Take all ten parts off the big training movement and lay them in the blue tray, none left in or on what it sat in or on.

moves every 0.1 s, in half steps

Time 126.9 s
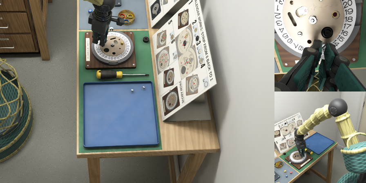C558 R480825506493600502470500405008e398686490

R548480407500482500500
R553492398500482500500
R552500396500480500500e531524419
R552508396500480500500e534530421
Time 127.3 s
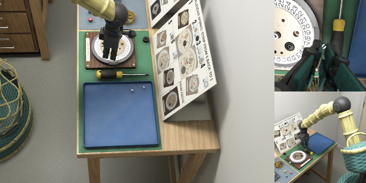C558 R492823484493600502484501401008e404690473

R550518397497480499500e535534431
R546530407497480499500e537538441
R541538422499482498500
R527542449499484498500
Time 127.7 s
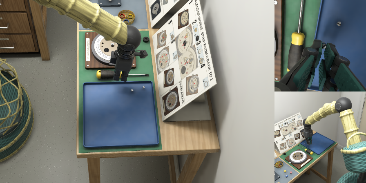C558 R502829463492600501499501400008e412698458

R513540473497486499500
R503522492497492499500
hold
R499498503
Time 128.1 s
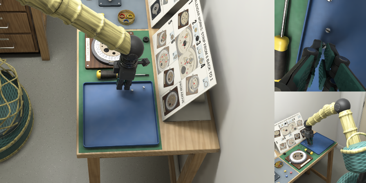C558 R504834460493600499505500400008e415701456

hold
hold
hold
R499508503
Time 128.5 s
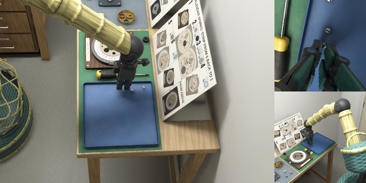C558 R504834460493600499505500400008e416701456

R499520503
R501526502
R501522502
R498516501
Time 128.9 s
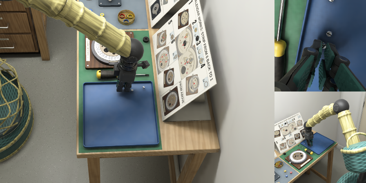C558 R504839460493600499505500400008e418703457

R498510501
R500506500
R500502500500500500510
R500500500500500500509
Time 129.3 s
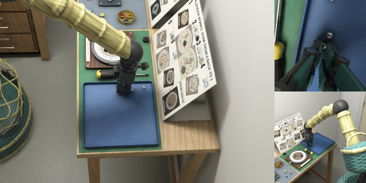C558 R504841460493600499505500400009e419704457

hold
R499500503
hold
hold
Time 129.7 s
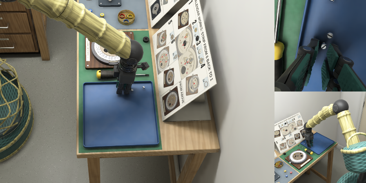C558 R504841460493600499505500400017e419704457

hold
hold
R500490500
R500482500
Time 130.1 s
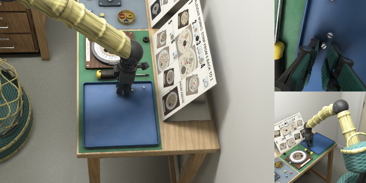C558 R504841460493600499505500400017e419704457

R498474501
R500468504
R496454519499498498500
R493442537501496497500
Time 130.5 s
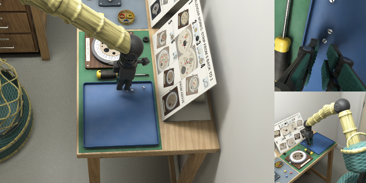C558 R504833461493600499506500400017e415700458

R483440568501494497500
R477450597501494497500
R473466613499494496500
R471478620500492496500e477474558
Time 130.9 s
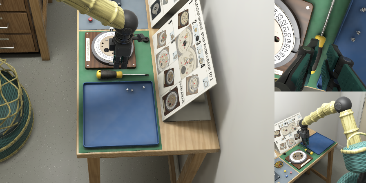C558 R499822481496600499510500401017e407692468

R472490622501492497500e484482553
R472500618501494497500
R475512613503494497500
R477520601502494495500
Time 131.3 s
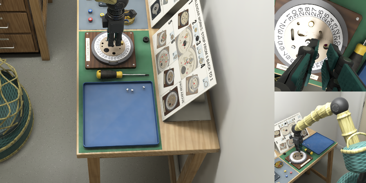C558 R494822504499600499515499401017e404689482

R482526571501494497500
R491530542501494497500
R498520518
hold
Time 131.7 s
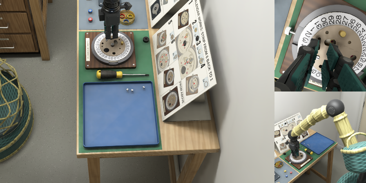C558 R491828518501600499519499402017e405690489

R498498501
hold
R500504500
R500514500
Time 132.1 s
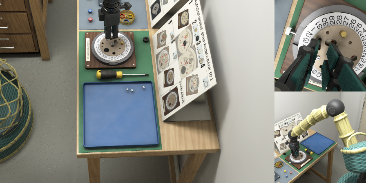C558 R491828518502600500519500402017e406690489

R500524500
R500526500
R498524501
R498520501
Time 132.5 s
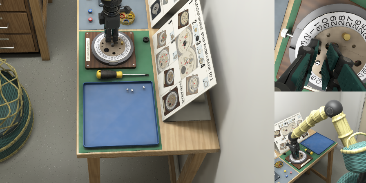C558 R491833518501600500519500402017e409692490

R500514500
R500508500
R500506500500500500492
R500506500500498500492
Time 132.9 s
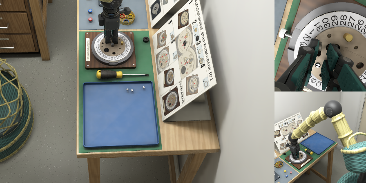C558 R491835518501600500519500402011e410693490

R500506500502498499488
hold
hold
R499504503500492500500
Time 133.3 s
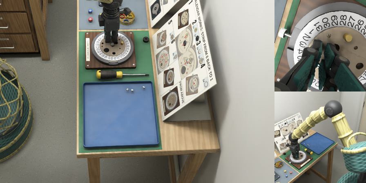C558 R491835518501600501520500402007e410693489

R500504504500482500500
R498504505500472500500
R497504508500462500500
R495504508502448499500
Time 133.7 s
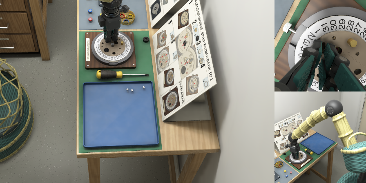C558 R490835519501600500536499407007e411694486

R494504511502434499500
R491504510503416501500
R487504511503400501500
R484504508503396501500
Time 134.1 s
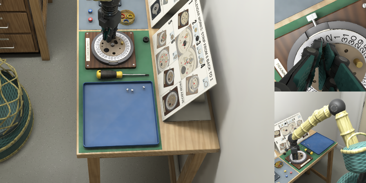C558 R488835521501600500586499449007e414697472

R483504506505394502500e526540400
R484504502503392503500e526546396
R483504500503394503500
R483504496503394503500
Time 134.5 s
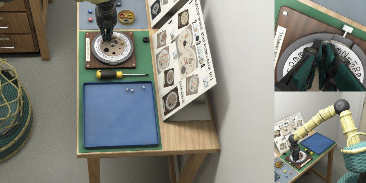C558 R485835521501600500598499518007e418704454

R484504493503392503500
R488504490503392503500
R489504489503394503500
R493504488501400504500
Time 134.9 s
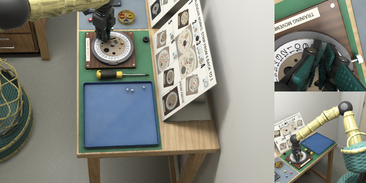C558 R482835519500600500546500589007e421714437

R496504489501410504510e515552445
R498502494501446502506e512536463
R499502498501482502500
hold
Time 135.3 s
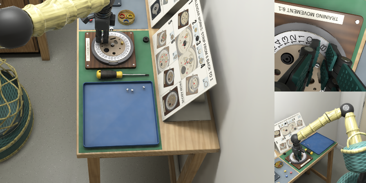C558 R482835517499600500505500600013e423721430

hold
hold
hold
R500498506500538500500
R502494512500578500504
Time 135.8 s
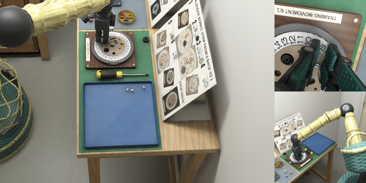C558 R482835518499600500517500599013e423720431

R506494515500592500500
R508496514498594501500
R509498512498594501500
R511498511500594500500e486460559
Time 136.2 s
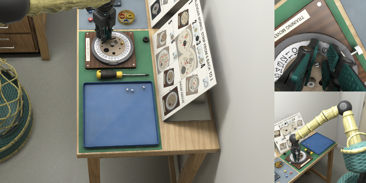C558 R484834520499600501578500563017e420710444

R512498508499594498500e486464559
R514500503497594499500e485464566
R515500501500594500500e484464570
R513500501500594500500e482466571
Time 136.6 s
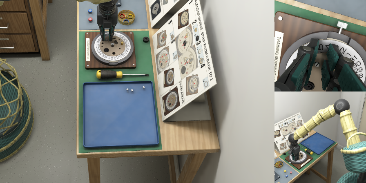C558 R486834521500600501600500505017e417702458

R512498498498594501500e481470574
R511498496498594501500e481474574
R512500493499594498500e484476575
R509504490497592499500
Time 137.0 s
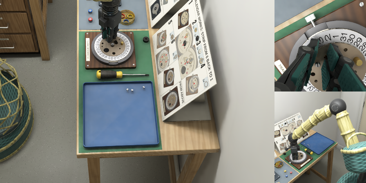C558 R489834520501600501571500430017e413696474

R506506489498594501500
R506506489500588500483
R503506492499552498500
R497506497500508500500
